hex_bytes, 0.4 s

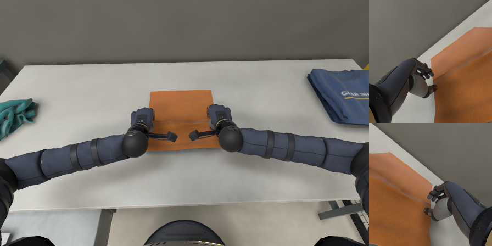R 105 557 416, -2 93 38, -5 -38 93, 25, tips 15 29 124, 21 69 125, 4 70 125, -13 67 122, -28 70 110. L -131 557 402, -2 93 37, 6 37 -93, 24, tips 16 -28 124, 21 -67 126, 4 -68 125, -13 -68 122, -28 -71 110. Base. Head 0 54. Camera 1408, 0 81 59, 100 0 0

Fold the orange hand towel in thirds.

7EF93A7BC8FE7F08219CC8008117FB8008008008008008007F384380D80983E7F07F66B87C06FD80981B9C47F87EF7F67FF8027EB8037F38007F27E17F18077EA808800800800800800
